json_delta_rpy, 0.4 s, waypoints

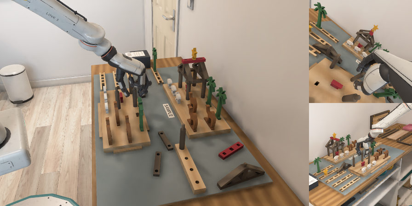R 626 24 107, 1 -5 -100, 96 -28 2, 35, tips 21 38 176, 34 95 178, 9 95 178, -14 58 90, -31 56 82. Base. Camera 280 -807 630, 40 74 -54, 88 -48 -1

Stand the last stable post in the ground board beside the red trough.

{"arm": {"position": {"x": 0.3, "y": -4.0, "z": 16.2}, "thumb": {"thumb_x": 0.3, "thumb_y": -0.4, "thumb_z": 0.5}, "index": {"index_x": 0.0, "index_y": 0.3, "index_z": 0.0}, "middle": {"middle_x": 0.0, "middle_y": 0.7, "middle_z": 0.0}, "ring": {"ring_x": 0.0, "ring_y": -1.0, "ring_z": 3.9}, "little": {"little_x": 0.6, "little_y": -0.4, "little_z": 2.1}}}
